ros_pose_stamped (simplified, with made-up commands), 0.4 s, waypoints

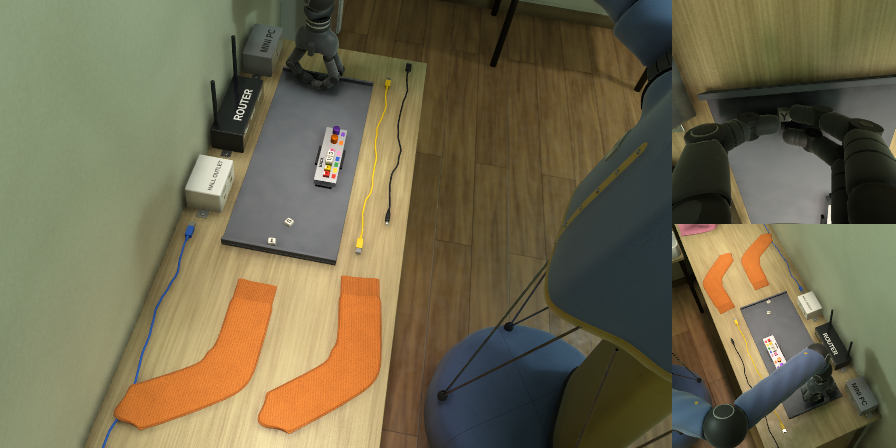R 872 -274 17, 0 -1 -100, -99 -14 0, 5, tips 0 -16 159, 15 15 161, -15 9 159. Camera 315 925 1098, 22 -58 -79, -89 -44 8
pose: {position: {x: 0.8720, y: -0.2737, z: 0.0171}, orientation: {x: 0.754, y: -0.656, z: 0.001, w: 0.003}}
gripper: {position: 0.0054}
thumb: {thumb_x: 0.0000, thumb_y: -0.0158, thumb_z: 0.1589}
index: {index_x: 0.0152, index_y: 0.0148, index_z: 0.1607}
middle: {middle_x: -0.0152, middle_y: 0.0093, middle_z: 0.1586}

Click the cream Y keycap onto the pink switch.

pose: {position: {x: 0.8446, y: -0.2378, z: 0.0166}, orientation: {x: 0.842, y: -0.540, z: 0.001, w: 0.002}}
gripper: {position: 0.0000}
thumb: {thumb_x: 0.0000, thumb_y: -0.0121, thumb_z: 0.1570}
index: {index_x: 0.0152, index_y: 0.0105, index_z: 0.1592}
middle: {middle_x: -0.0152, middle_y: 0.0097, middle_z: 0.1590}
